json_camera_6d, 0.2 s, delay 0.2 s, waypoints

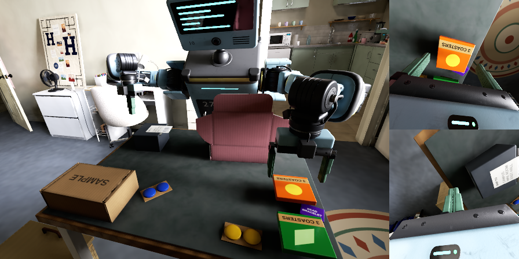R -279 -81 865, 1 95 30, 85 15 -50, 0. L 258 114 497, 6 90 43, 97 5 -23, 110. Base. Camera 419, -6 -90 -43
{"right": {"position": [-0.279, -0.081, 0.865], "rotation": [0.519, -0.260, 0.815, 0.855, 0.148, -0.497], "gripper": 0.000}, "left": {"position": [0.258, 0.114, 0.497], "rotation": [0.230, -0.429, 0.873, 0.971, 0.049, -0.232], "gripper": 0.110}, "base": [0.000, 0.000, 0.000]}

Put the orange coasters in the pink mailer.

{"right": {"position": [-0.279, -0.080, 0.865], "rotation": [0.519, -0.260, 0.814, 0.855, 0.148, -0.497], "gripper": 0.005}, "left": {"position": [0.260, 0.148, 0.512], "rotation": [0.231, -0.429, 0.873, 0.971, 0.050, -0.232], "gripper": 0.110}, "base": [0.001, 0.000, -0.001]}
